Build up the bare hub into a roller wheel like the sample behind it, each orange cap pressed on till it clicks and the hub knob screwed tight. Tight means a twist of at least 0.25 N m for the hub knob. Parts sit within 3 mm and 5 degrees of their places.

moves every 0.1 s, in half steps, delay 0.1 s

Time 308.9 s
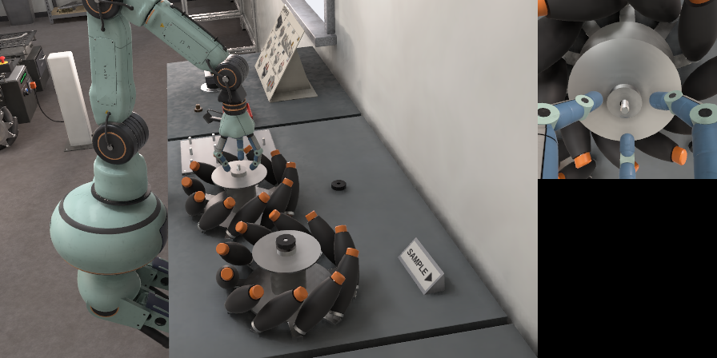C530 R470683595500600500587500550059t500461647i532518646m468518646e401573614

R599494504500474500500i501501500
R604506507500470500500
R601516514500470500500
R600524518500470498500
R597530523502470498500
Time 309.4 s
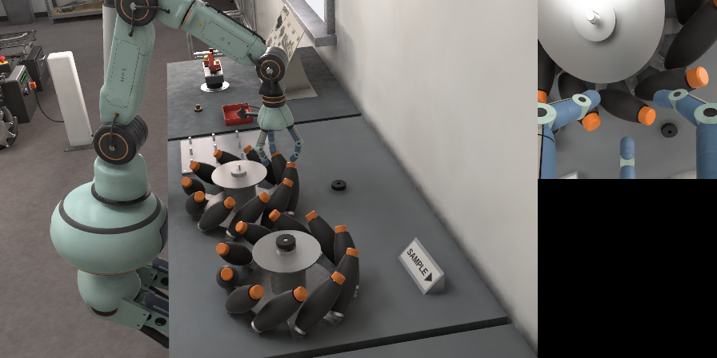C530 R498681597499600498570502571067t500458646i536520646m464521646e423578610

R596538527502468498500
R592544530502468498500
R583548534502470498500
R580554539502470498500
R572562540502470498500
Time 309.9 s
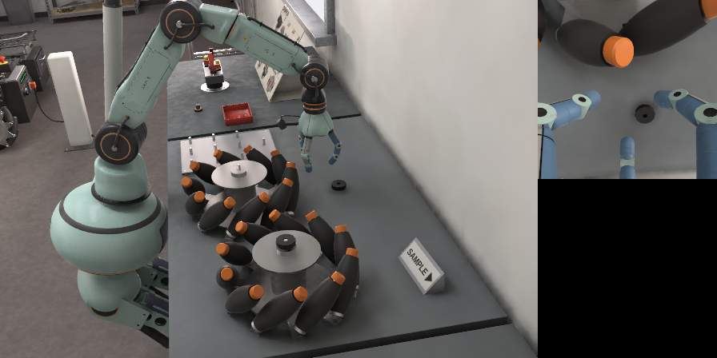C530 R523691605499600499547501588067t500458646i536520646m464521646e446591610

R563566538502474498500
R543560528502482498500
R519546514502490498500
R507526505
hold
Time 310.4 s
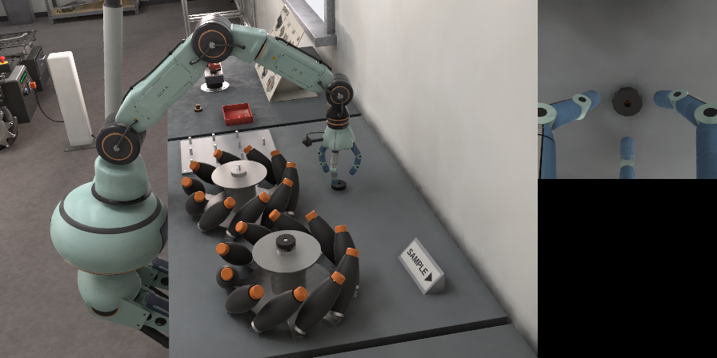C530 R537707613499600500528500596067t500458646i536520646m464521646e460604613

R500500500
hold
R498504500t500505500i495498500m505497500
R500522500t500512500i490495500m510494500
R500538500i490494500
